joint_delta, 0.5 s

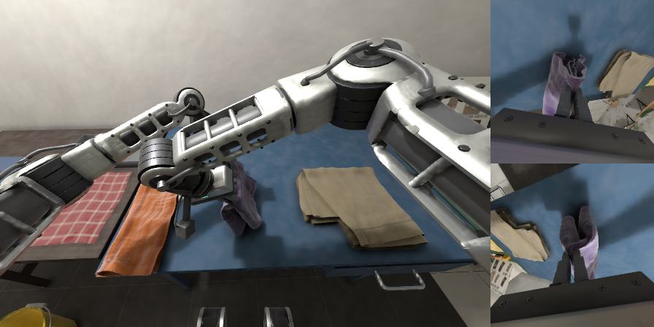R joints 100 -11 -108 95 -91 99 -79, 351 35 933, 27 -42 -86, 2 90 -43, 7. L joints 65 27 -62 86 -90 88 56, 460 40 933, -16 -44 -88, 8 -90 44, 8. Torso joints 412. Base. Head 0 45. Camera 121 0 1288, 71 0 -71, 0 -100 0

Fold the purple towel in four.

R494491504486497491498497 L500511496504494504499497 E500500
